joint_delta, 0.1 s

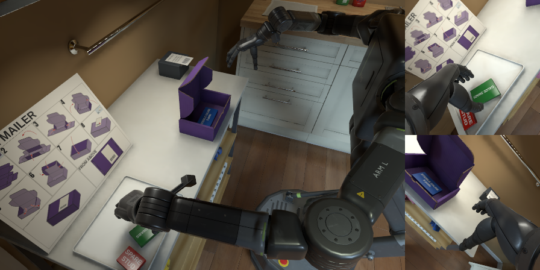R joints 52 59 -50 120 51 -71 39, 469 -230 959, 5 1 -100, 97 25 5, 96, tips 15 -9 124, 21 102 125, 4 103 126, -13 103 121, -27 101 104. L joints 65 66 -70 65 103 -50 -36, 542 495 885, 0 0 -100, -92 40 0, 71, tips 15 -3 125, 21 -90 125, 4 -90 125, -13 -90 121, -28 -91 108. Torso joints 309. Base. Camera 290 770 1539, 23 -67 -70, -94 -35 2

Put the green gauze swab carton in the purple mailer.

R500500500500500500500499t500501500i500500500m500500500r500500500l499502500 L460479506470515534467501t500501500i500499500m500499500r500499500l500498500 B500500500
